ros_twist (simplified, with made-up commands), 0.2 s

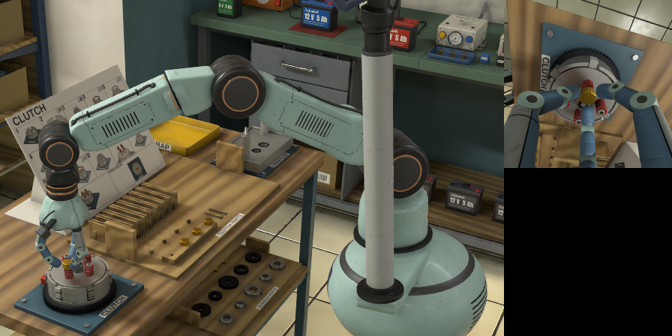R 489 428 114, 1 0 -100, 97 -26 1, 25, tips 0 -20 147, 18 10 146, -18 10 147. Base. Camera -476 1502 1049, 41 -79 -46, -88 -47 3

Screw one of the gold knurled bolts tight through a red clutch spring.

twist: {linear: {x: -0.004, y: 0.000, z: 0.001}, angular: {x: -0.02, y: 0.04, z: 2.24}}
gripper: {position: 0.025}
thumb: {thumb_x: 0.000, thumb_y: -0.005, thumb_z: 0.000}
index: {index_x: 0.000, index_y: 0.000, index_z: 0.000}
middle: {middle_x: 0.000, middle_y: 0.000, middle_z: 0.000}
cmd_vel: {linear: {x: 0.000, y: 0.000}, angular: {z: 0.00}}
